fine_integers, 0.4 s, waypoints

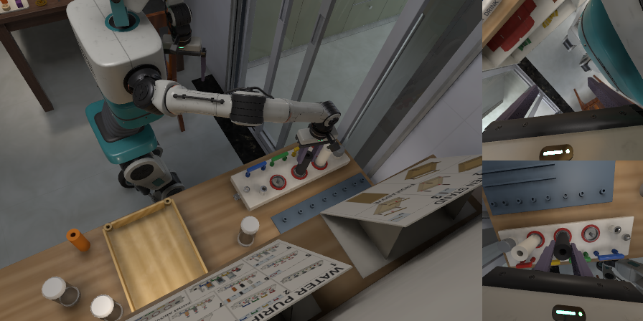R 485 -529 137, -1 0 -100, -96 29 0, 38. L 241 -39 228, 1 0 -100, -84 54 -1, 128. Base. Camera -140 -915 1164, 34 41 -85, 85 -52 9
48521,-52893,13712,18618,-25214,-11,3800,24150,-3908,22805,-15131,27500,-84,12800,0,0,0

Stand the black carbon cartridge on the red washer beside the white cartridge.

48544,-52883,12159,18616,-25219,-8,2815,24131,-3859,22825,-15015,27570,-77,12800,-7,1,-1
